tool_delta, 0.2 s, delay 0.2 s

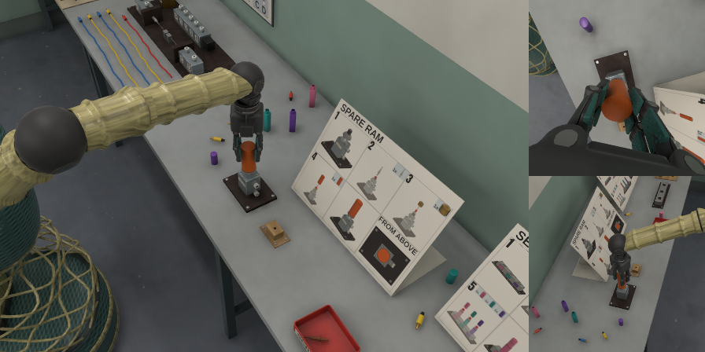R -44 970 981, 0 100 0, 100 0 -1, 36. Base. Camera 1130, 0 74 68, 100 0 0

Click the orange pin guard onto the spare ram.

R500499498500500499544 B500500500
